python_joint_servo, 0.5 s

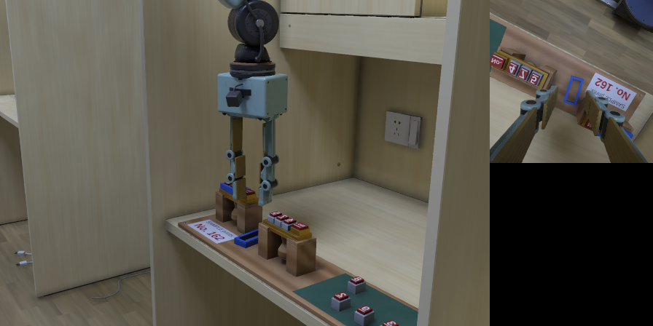R joints 21 45 107 -1 28 -39, 734 -269 880, 0 -1 -100, -33 95 -1, 53. Torso joints 160. Camera 81 -1208 1258, 54 80 -27, 83 -56 0
arm.servo_j([0.363, 0.791, 1.863, -0.011, 0.486, -0.685])
arm.gripper.move(0.053)
torso.move(0.160)

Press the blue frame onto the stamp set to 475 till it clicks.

arm.servo_j([0.356, 0.881, 1.869, 0.002, 0.393, -0.547])
